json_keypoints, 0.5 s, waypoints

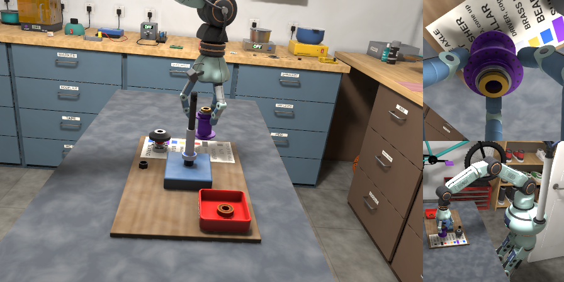R 585 240 966, -1 0 -100, -59 81 0, 52, tips 0 -34 146, 30 17 146, -30 17 146. Base. Camera 606 -622 1271, 0 92 -40, 99 4 9
{"arm": {"points": [586.1, 240.6, 1085.8, 606.4, 210.9, 965.8, 563.8, 269.3, 965.9], "thumb": [0.0, -34.0, 146.4], "index": [29.6, 16.8, 146.3], "middle": [-29.6, 17.4, 146.4]}, "base": [0.0, 0.0, 0.000]}

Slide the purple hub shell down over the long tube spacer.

{"arm": {"points": [586.1, 233.0, 1212.5, 601.7, 209.3, 1092.5, 568.0, 255.5, 1092.6], "thumb": [0.0, -25.4, 143.5], "index": [18.4, 10.6, 142.5], "middle": [-18.6, 11.2, 143.3]}}
